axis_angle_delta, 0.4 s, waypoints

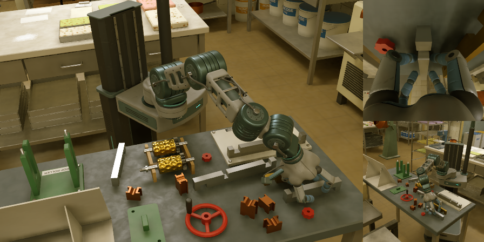R 752 -64 31, 27 43 -86, -28 89 36, 49, tips 0 -34 158, 34 0 158, 0 34 157, -34 0 157. Base. Camera 1043 -877 817, -58 59 -56, 73 68 -5

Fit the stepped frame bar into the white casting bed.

position: 0.0 0.0 0.0; rotation: -0.25 -0.03 0.97 0.4; gripper: 3.9; thumb: 0.0 0.5 0.0; index: -0.6 0.0 0.0; middle: 0.0 -0.5 0.0; ring: 0.5 0.0 0.0
base: 0.0 0.0 0.0
